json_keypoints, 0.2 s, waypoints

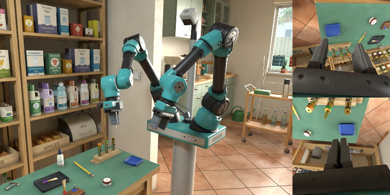R 654 -13 174, 9 29 -95, -97 -21 -16, 4. L 607 213 200, 31 -20 -93, 95 0 32, 50. Camera 1364 788 518, -74 -64 -20, -65 76 3
{"right": {"points": [643.3, -48.2, 288.8, 665.6, -10.8, 176.3, 642.8, -15.8, 172.7]}, "left": {"points": [569.3, 237.1, 312.0, 640.1, 213.3, 211.7, 573.5, 213.4, 189.3]}}

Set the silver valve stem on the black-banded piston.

{"right": {"points": [647.3, -47.2, 286.9, 660.7, -11.8, 172.6, 645.0, -23.7, 168.8]}, "left": {"points": [569.4, 236.8, 311.9, 640.1, 213.0, 211.5, 573.4, 213.1, 189.1]}}
